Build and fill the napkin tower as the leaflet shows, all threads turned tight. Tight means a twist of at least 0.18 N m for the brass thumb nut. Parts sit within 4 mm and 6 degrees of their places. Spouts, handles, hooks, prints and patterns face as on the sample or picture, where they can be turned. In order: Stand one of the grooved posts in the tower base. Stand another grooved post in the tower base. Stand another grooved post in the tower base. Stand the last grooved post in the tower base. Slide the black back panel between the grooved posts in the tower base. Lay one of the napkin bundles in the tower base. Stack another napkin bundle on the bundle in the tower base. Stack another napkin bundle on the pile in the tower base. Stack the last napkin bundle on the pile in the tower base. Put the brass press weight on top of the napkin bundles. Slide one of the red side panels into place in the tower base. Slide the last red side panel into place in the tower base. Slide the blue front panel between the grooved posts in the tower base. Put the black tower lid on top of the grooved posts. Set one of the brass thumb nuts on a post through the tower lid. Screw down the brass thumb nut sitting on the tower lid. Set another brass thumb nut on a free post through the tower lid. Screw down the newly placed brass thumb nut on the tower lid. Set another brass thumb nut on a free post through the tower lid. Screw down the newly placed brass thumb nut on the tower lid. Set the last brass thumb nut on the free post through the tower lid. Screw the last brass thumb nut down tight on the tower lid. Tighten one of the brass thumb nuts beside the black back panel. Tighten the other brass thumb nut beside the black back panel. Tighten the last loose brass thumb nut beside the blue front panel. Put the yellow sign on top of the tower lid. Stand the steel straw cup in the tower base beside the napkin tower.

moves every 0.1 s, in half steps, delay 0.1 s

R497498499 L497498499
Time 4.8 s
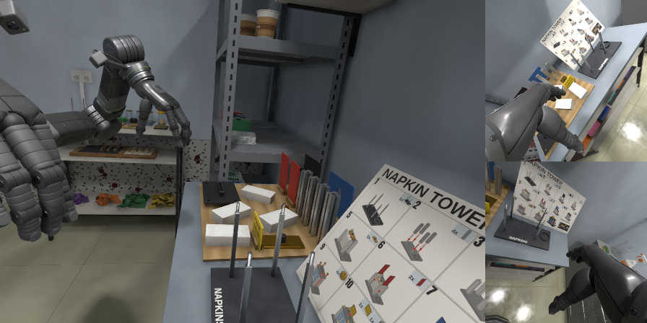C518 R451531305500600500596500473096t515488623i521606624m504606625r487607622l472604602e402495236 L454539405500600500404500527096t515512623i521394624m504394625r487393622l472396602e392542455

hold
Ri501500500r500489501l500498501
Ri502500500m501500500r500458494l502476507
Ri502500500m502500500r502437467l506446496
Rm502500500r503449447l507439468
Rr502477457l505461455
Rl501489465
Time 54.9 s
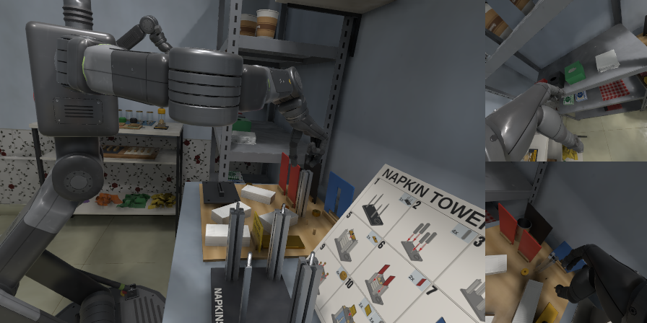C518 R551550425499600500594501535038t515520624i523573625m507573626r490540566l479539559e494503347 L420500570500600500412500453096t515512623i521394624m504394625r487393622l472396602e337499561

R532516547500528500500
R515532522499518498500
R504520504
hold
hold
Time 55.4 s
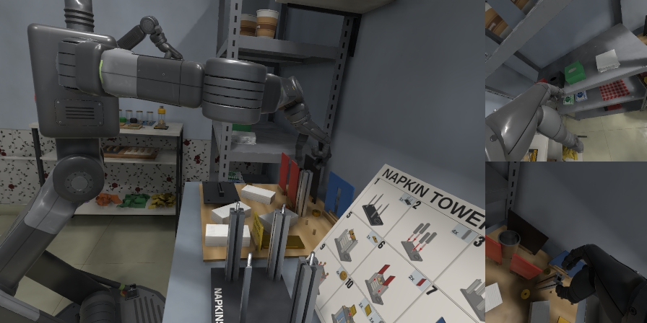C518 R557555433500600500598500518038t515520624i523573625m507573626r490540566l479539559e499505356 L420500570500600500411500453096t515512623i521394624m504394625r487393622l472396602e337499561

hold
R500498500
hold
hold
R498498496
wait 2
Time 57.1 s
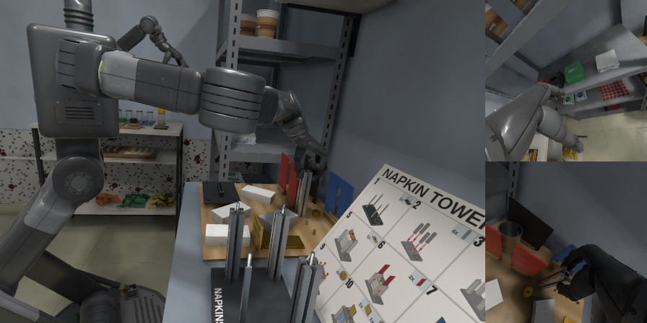C518 R556563432500600500598500518026t515525624i523568625m507566625r490540566l479539559e498508356 L420500570500600500411500453096t515512623i521394624m504394625r487393622l472396602e337499561

Rt500499500i500496500m499500500
Rt500499500i500496500
Rt500504499i500499500m500498499
Rt501511498i500498499m500494499r500500499l500500499
Rt501516497i499496499m500492498r500500497l500500497
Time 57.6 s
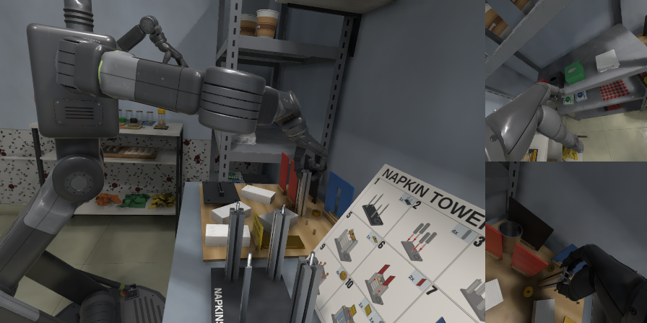C518 R556563433500600500598500518023t515526624i524565626m506564625r490540566l479539559e498508356 L420500570500600500411500453096t515512623i521394624m504394625r487393622l472396602e337499561

Rt501516496i499494498m499492497l501500497
Ri499493498m499491497r500500497
Rr500500497l501501498
Rl500500498
R501500497t501510498i500495499m500493498r500500497l500500498
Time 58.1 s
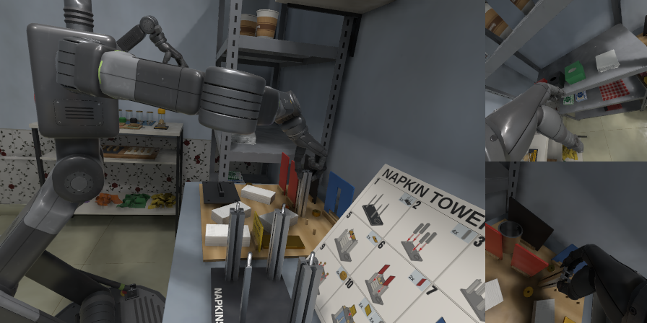C518 R556563433500600500598500518021t515528624i523564625m506564626r490540562l479540555e498508356 L420500570500600500411500453096t515512623i521394624m504394625r487393622l472396602e337499561

Rr500500497l500500498
Rm500493497l500501498
Rt500511497i499496499r500501498l500501498
R499500498
R499490498
R499472498r499501499l500501499
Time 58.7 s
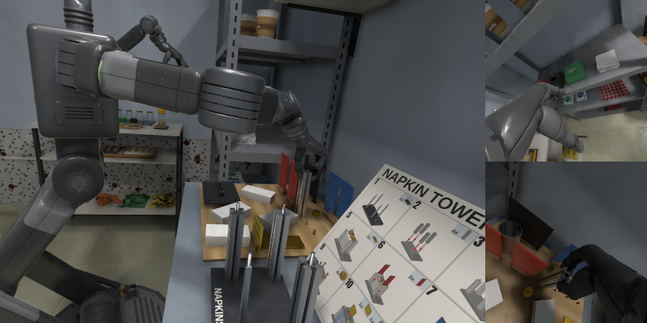C518 R556563432500600500598500518021t515527625i523564625m506563626r491540558l479541552e498508356 L420500570500600500411500453096t515512623i521394624m504394625r487393622l472396602e337499561

R501450497
R500432496t500513497i500495499
R498414487500502500500m500492497r500501499e498464492
R497400475t500515496i499494498e494458483
R496394455t501515496m500491497r500502499e486464471
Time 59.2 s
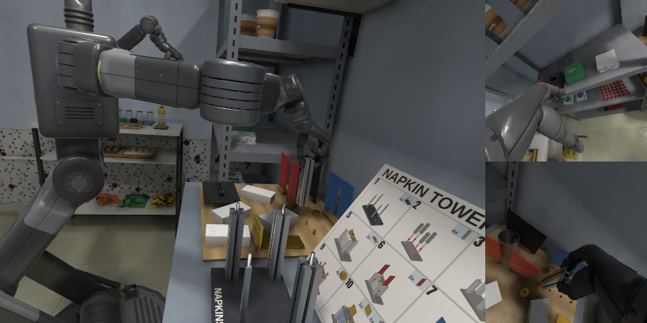C518 R556551431499600500598500518021t515527625i524564626m506563626r490541557l478542551e498504354 L421500570500600500411500454096t515512623i521394624m504394625r487393622l472396602e337499561

R495404436e476470456
R494422416500502500500
R491442400m499491496
R486458391
R483472388
